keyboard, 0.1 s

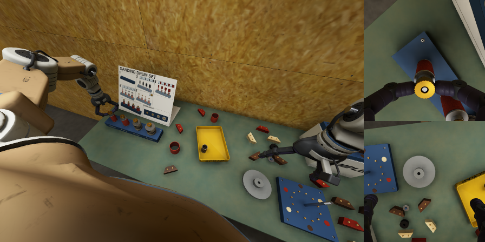R 340 397 130, 0 100 0, -88 0 47, 126, tips 0 -74 146, 0 74 147. L -437 558 497, 0 100 0, 81 0 59, 20, tips 0 19 129, 0 -18 130. Base. Head 28 51. Camera 659, 0 78 62, 100 0 0

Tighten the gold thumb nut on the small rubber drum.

L> e8 thumb 0 2 0 index 0 -4 1
